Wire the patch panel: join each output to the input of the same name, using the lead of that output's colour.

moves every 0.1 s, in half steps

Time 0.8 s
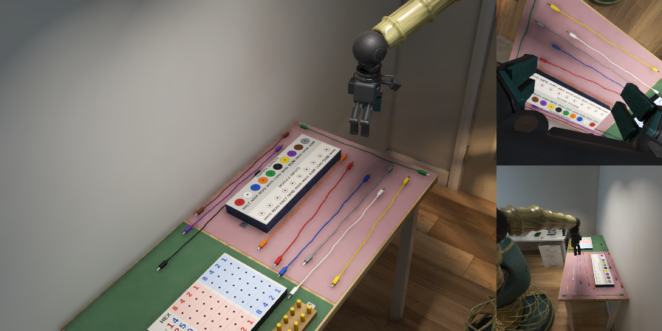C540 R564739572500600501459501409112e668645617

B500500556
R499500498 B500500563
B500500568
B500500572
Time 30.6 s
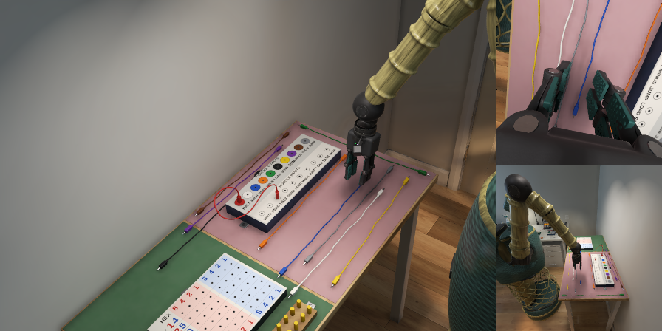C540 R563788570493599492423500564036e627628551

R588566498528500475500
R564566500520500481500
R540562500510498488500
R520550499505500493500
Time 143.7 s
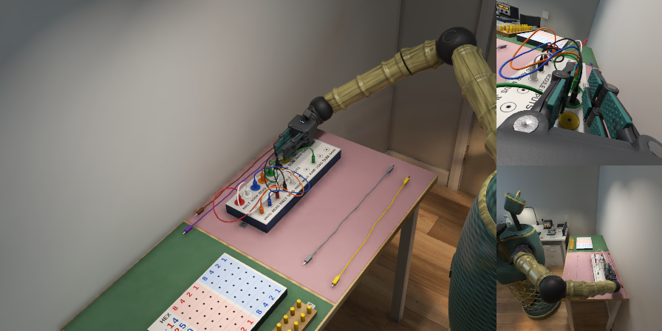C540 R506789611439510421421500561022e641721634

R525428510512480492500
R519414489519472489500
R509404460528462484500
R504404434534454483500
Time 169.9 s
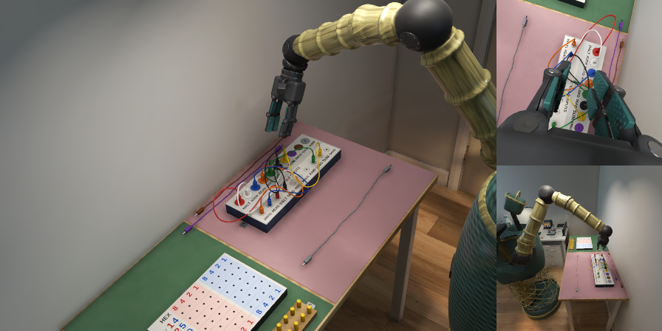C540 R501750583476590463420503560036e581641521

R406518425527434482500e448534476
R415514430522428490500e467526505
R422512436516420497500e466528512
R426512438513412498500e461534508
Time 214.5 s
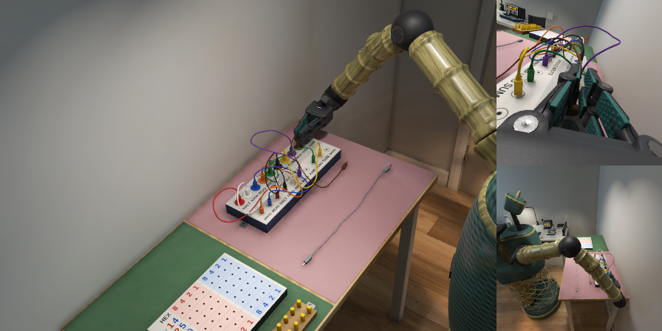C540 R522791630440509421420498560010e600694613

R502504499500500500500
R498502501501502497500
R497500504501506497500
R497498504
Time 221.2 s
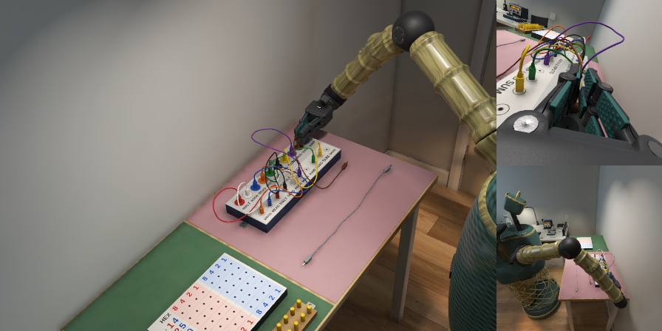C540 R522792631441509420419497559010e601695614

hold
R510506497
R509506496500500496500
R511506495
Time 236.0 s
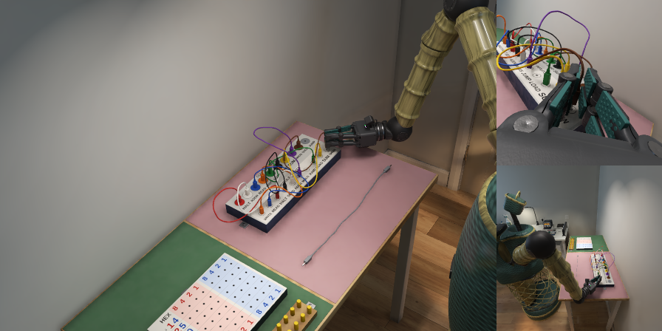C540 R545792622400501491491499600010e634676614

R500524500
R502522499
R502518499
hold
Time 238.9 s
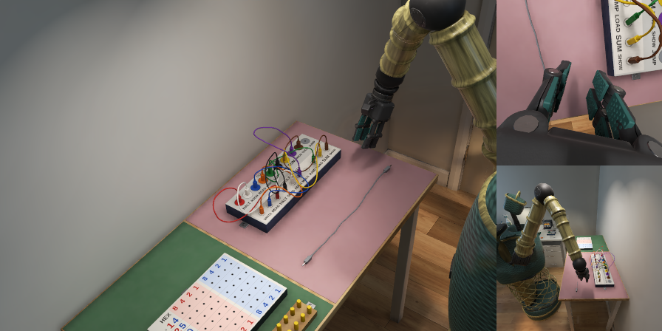C540 R571783607470594486453498588036e589639534

R557554452527458456500e427530422
R552556461524464466500e439530443
R540558472519472475500e452530470
R524558482512482483500
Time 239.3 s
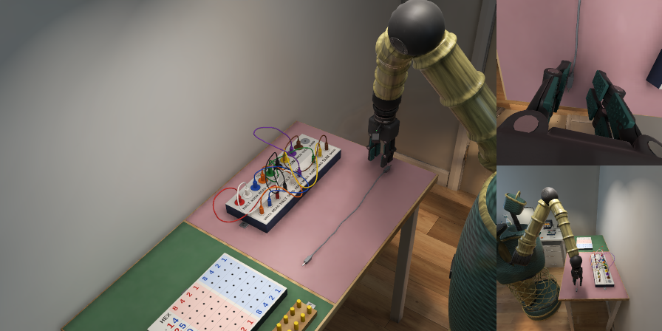C540 R583796598501600502429499571036e577644523

R514550491
R505536496501498497500
R502522499
R499508498
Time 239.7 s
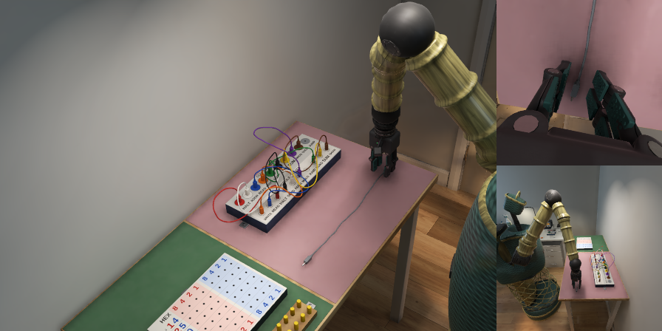C540 R585804597504600504427500568036e574647528

hold
hold
R500510500500502500484
R500520500500504500500
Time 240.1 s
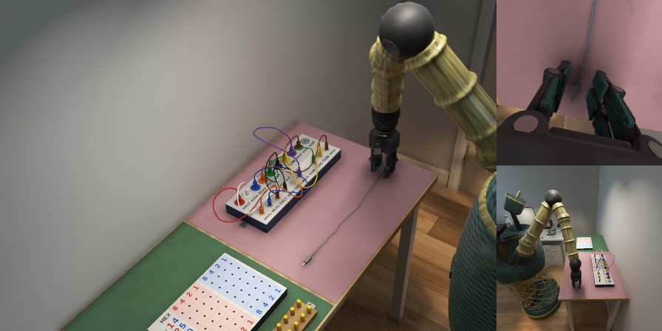C540 R585805597504600505427500568036e574648529

R500524500
R500520500
hold
R499506498502500499490
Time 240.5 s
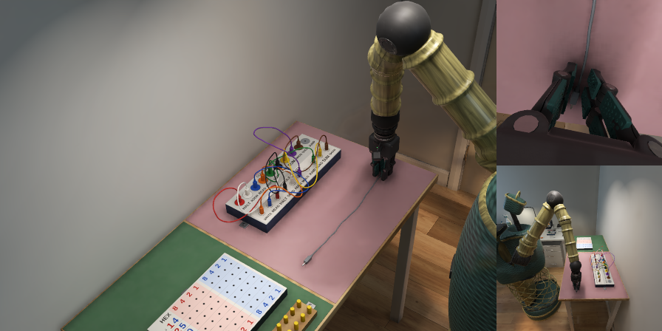C540 R585809597504600504428500569020e573649533

R499506498502500499480
hold
hold
hold
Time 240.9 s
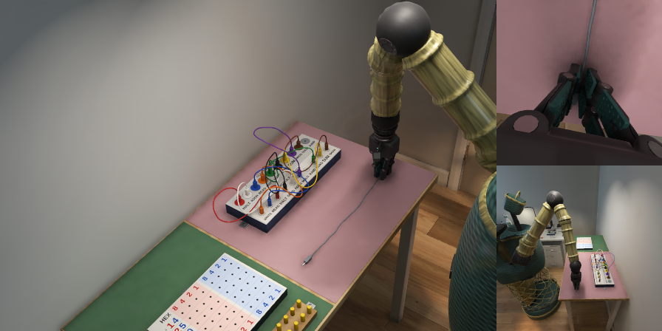C540 R585809597504600504428500569010e573649532

hold
R500492500
R500478500501500502500
R496454502495500504500
R489432505491498509500
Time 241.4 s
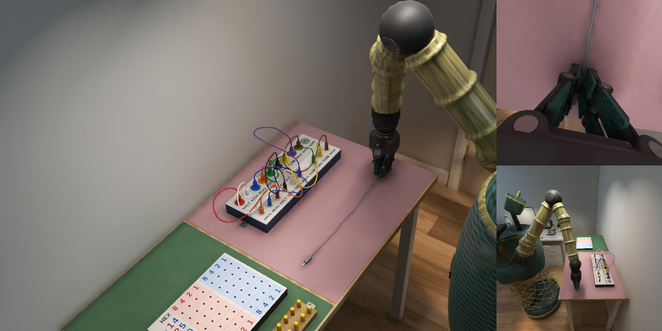C540 R585804597503600504428500569010e575647529

R473418518484498517500e544464485
R457410530476498523500
R440410545467498532500
R427414555458498538500
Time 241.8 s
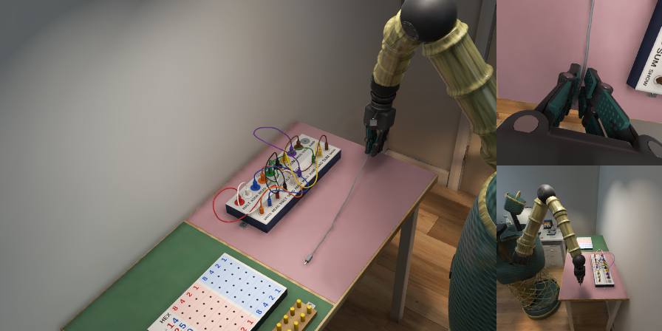C540 R578788601491599490427500568010e588638531

R423420562456496541500
R423422566457496543500e594502634
R423424566457496543500
R421426567456498541500
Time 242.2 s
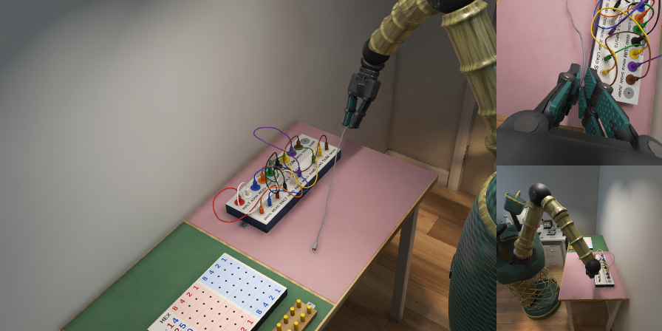C540 R559769616462582456425500566010e606638558

R420438570454498542500
R423456571454498542500e560574647
R428486571454498542500e544598650
R431516569456498541500e532620649
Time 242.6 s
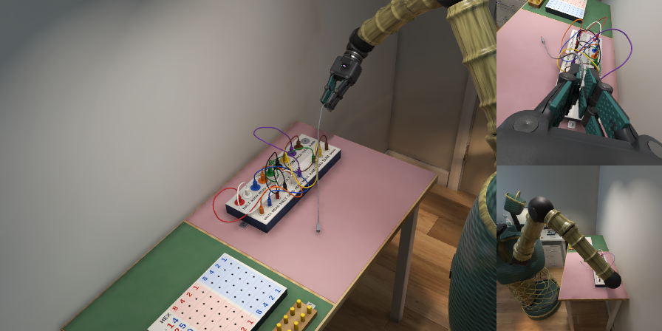C540 R543759630445550433423501564010e617653588

R442548559458500538500e521636639
R454572547461500534500e509642620
R465578528471502527500e497626590
R472574511480502519500
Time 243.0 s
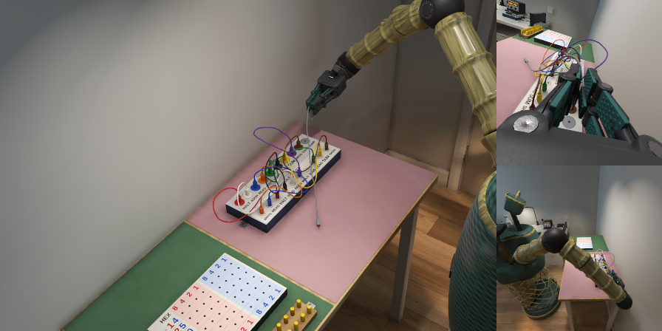C540 R533770640439518423422500562010e618680613

R477562493
R481550483
R488534484500502500500
R494522487
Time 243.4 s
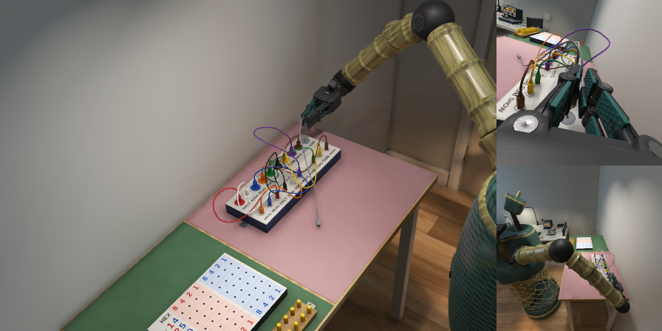C540 R529783639437510423422500563010e615690617

R498510496500500500500
hold
R499500498
hold
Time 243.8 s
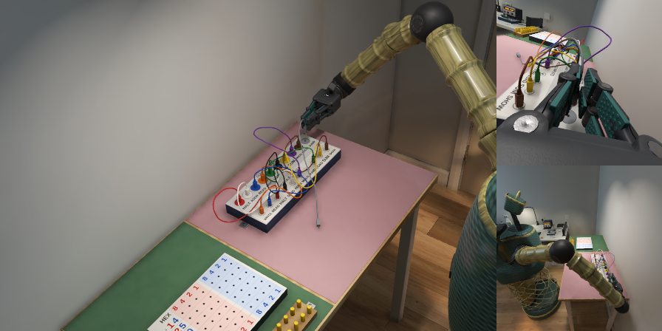C540 R528785638438510423422500563010e615691617

hold
hold
R496512497
R494522496
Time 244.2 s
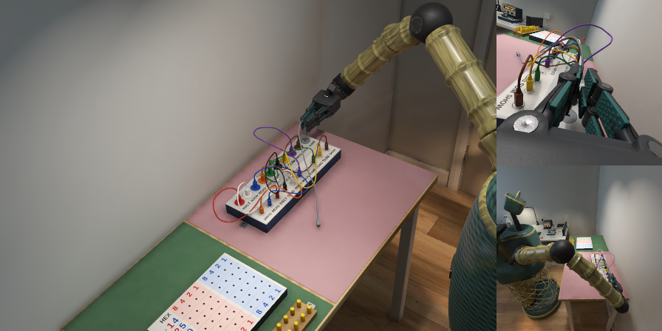C540 R528787638438510422422500563010e614692618

R495526498
R497522499
R502520499e488514503
R502520499
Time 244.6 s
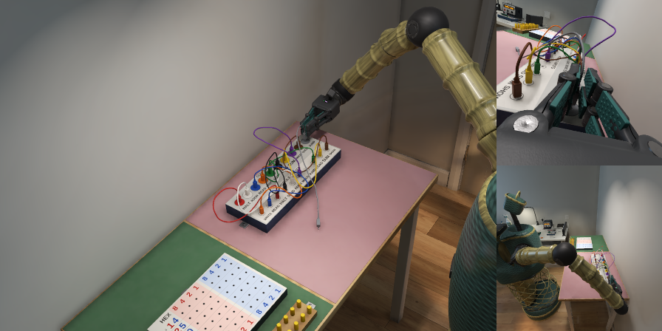C540 R527791638438509422422500563010e612696619

R500524500
R500526500
R500522500
hold
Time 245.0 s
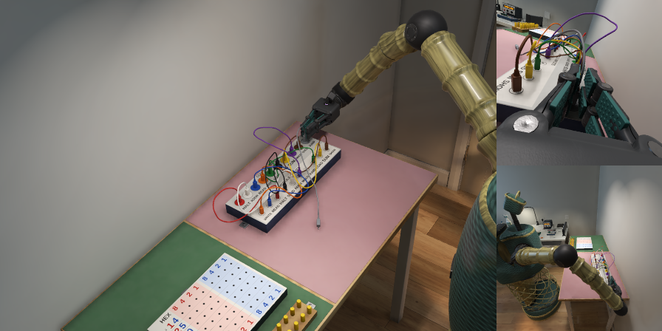C540 R528794638437508422422499563010e612699620

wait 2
R500504500
R500500500503500496512
R500498500
hold
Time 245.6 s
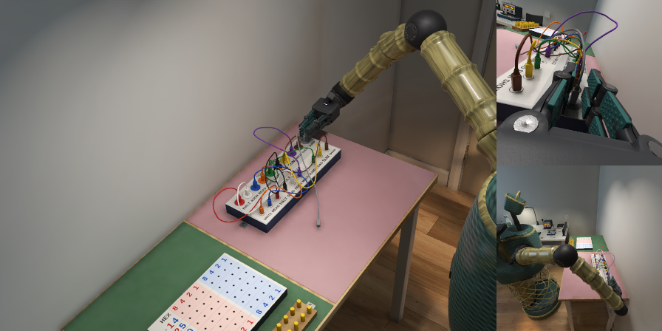C540 R528794638438509422422500563022e612698620

hold
hold
R504494505
R512488512
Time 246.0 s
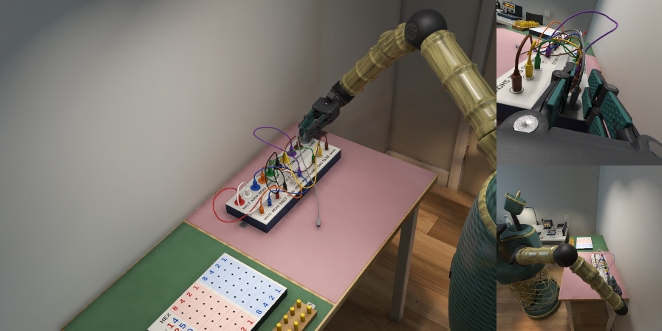C540 R528794638438510422422500563022e612697619

R521470521504496498500
R525452524508490494514
R519434511515480490500e486452471
R512424492523472484500e468434453
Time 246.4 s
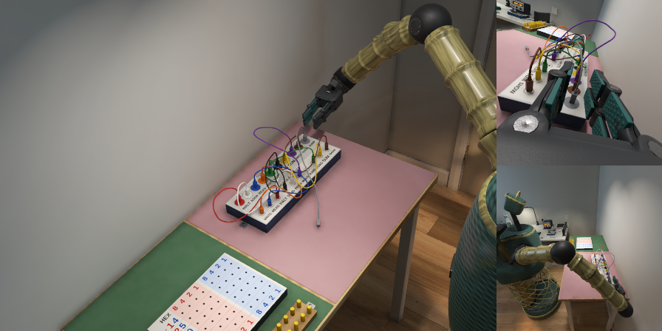C540 R533784643444517419418500557036e613691617

R500420464532464482500e453418434
R494422441538458482500
R492426428540454483500
R495430425543452484500
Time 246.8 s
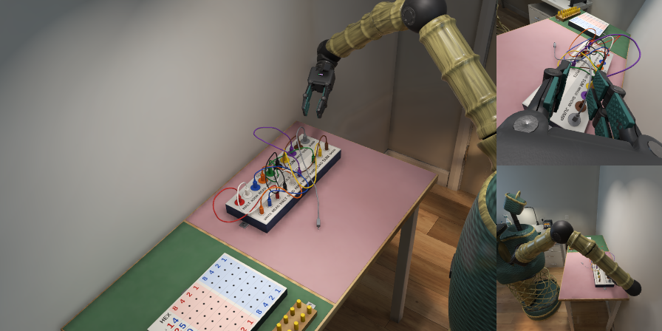C540 R532768633472545415405499531036e603673600

R497440421546452489500
R499450416548450493500
R504468407547448497500
R507484401549448501500
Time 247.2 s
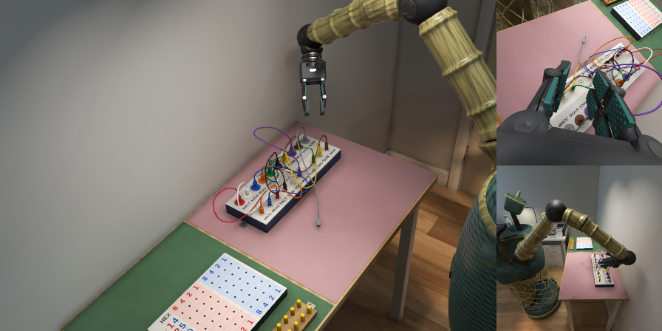C540 R533758619499569428400499501036e595654575

R511502399549448505500
R514514400546444509500e489434354
R517524407539438512500e500446371
R520530417531432514500
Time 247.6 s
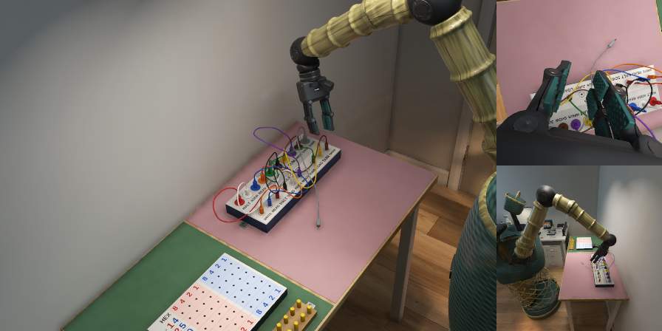C540 R536761595518591463411500455036e593639545

R521536430522422514500
R521540439515414513500
R516544446510410511500
R512544452506408513500
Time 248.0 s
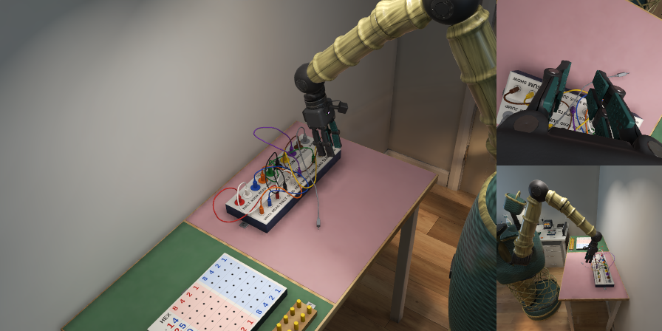C540 R541769582523596488454500411036e598633535

R508542456503406512500
R502542459502406513500
R493544459500406513500
R486544458497404512500
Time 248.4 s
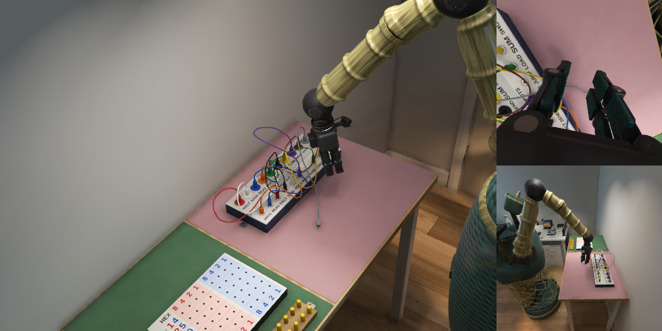C540 R541779573517598504523500403036e604632538

R477542458493404512500
R472544456493404512500
R466546452490404512500
R462544449488408508500
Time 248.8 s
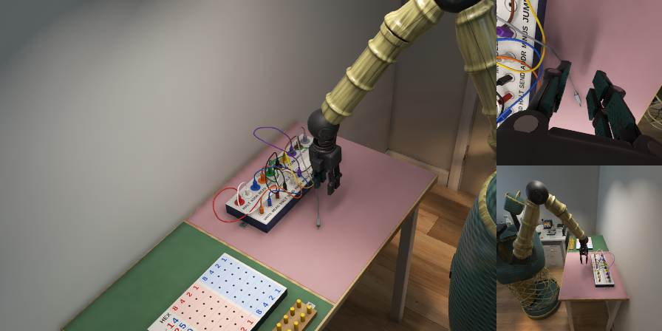C540 R535789563504600506582500443036e605636552

R464548453489422505500
R470552461491440504500
R481552474495462503500
R491548486496482502500
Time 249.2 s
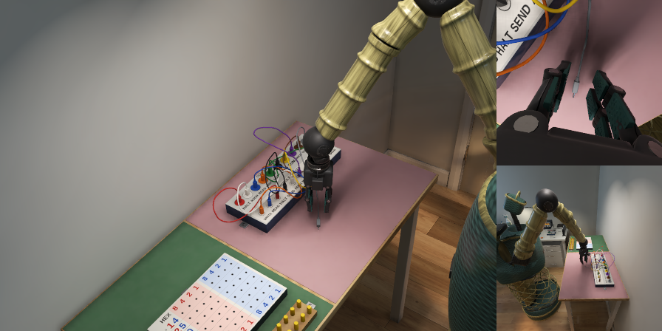C540 R529798555500600501599500483036e599645564

R497538495498494501500
R499526498
R500512500
hold
